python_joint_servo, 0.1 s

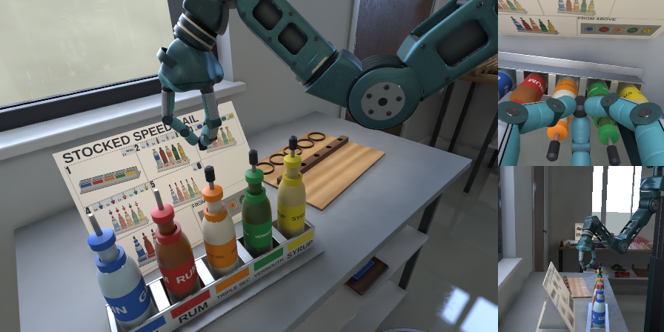R joints -11 39 94 17 -95 161, 587 127 293, 0 0 -100, -80 -60 0, 9, tips 0 -14 150, 11 6 149, -10 6 149. Torso joints 783. Base. Camera 294 481 503, 42 -74 -52, -89 -46 -6
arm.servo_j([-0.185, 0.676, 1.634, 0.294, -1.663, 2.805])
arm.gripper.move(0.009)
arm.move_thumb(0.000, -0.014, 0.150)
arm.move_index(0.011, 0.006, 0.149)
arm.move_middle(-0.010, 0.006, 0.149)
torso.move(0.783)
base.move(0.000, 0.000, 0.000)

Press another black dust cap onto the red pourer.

arm.servo_j([-0.293, 0.721, 1.600, 0.266, -1.653, 2.848])
arm.gripper.move(0.000)
arm.move_thumb(0.000, -0.003, 0.144)
arm.move_index(-0.003, -0.002, 0.141)
arm.move_middle(0.003, -0.002, 0.141)
